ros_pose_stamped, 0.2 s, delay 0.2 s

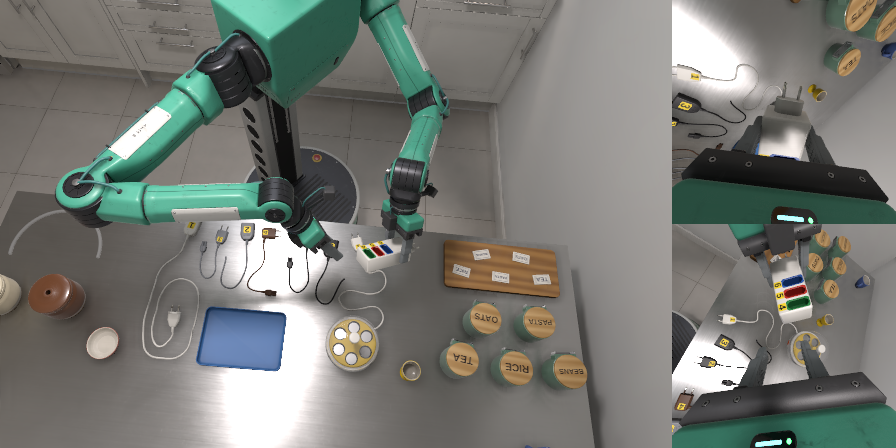R 514 -349 290, 53 25 -81, 83 -34 44, 49. L 622 -228 234, 34 -42 -84, 84 -27 47, 58. Camera 753 -627 1231, -26 32 -91, 74 68 2
right_pose: {position: {x: 0.5138, y: -0.3488, z: 0.2901}, orientation: {x: 0.762, y: 0.571, z: 0.300, w: 0.061}}
right_gripper: {position: 0.0488}
left_pose: {position: {x: 0.6218, y: -0.2277, z: 0.2341}, orientation: {x: 0.798, y: 0.533, z: 0.024, w: 0.281}}
left_gripper: {position: 0.0576}

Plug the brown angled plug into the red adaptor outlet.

right_pose: {position: {x: 0.4389, y: -0.3818, z: 0.2140}, orientation: {x: 0.813, y: 0.493, z: 0.311, w: -0.004}}
left_pose: {position: {x: 0.6222, y: -0.2273, z: 0.2344}, orientation: {x: 0.798, y: 0.533, z: 0.023, w: 0.281}}
left_gripper: {position: 0.0476}
